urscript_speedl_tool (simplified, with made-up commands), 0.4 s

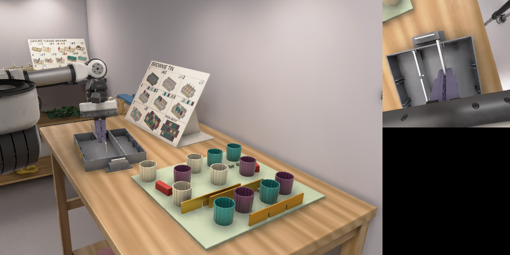R -282 389 1002, 11 97 -23, -90 -1 -44, 2. Base. Camera 467, 1 32 95, 100 -3 0

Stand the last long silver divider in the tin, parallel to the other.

speedl(in_tool([-0.008, 0.001, 0.020, 0.01, -0.02, 0.00]), a=5)
rq_move(255)
set_base([0.000, 0.000, 0.000])
